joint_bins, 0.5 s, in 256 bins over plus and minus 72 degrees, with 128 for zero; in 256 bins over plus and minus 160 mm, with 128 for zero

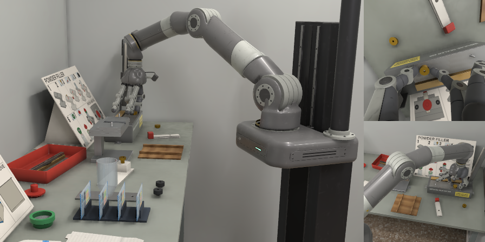R joints 67 52 3 56 -25 87 -141, 360 -644 99, 3 4 -100, 65 76 5, 28, tips 0 -27 176, 30 119 162, 0 24 178, -30 122 160. Torso joints 691. Base. Camera 819 1273 493, -32 -92 -22, -94 33 2

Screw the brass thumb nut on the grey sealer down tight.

126 127 124 130 133 125 147 9 128 134 126 128 125 130 128 120 125 128 125 130 128 128 128 128
